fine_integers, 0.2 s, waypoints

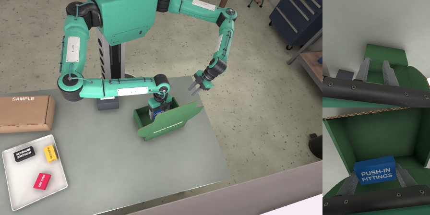R 635 -90 145, 25 -2 -97, 6 100 0, 81. L 600 160 152, -5 -46 -88, 99 -12 1, 30. Base. Camera 976 -491 1058, -35 40 -85, 54 82 17
63507,-9013,14473,898,28876,-177,8057,59953,16023,15219,20785,18300,-5037,3009,0,0,0

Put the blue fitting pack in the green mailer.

65667,-2060,10473,1653,28856,-284,7831,59786,16133,15219,20790,18304,-5030,3009,0,0,5
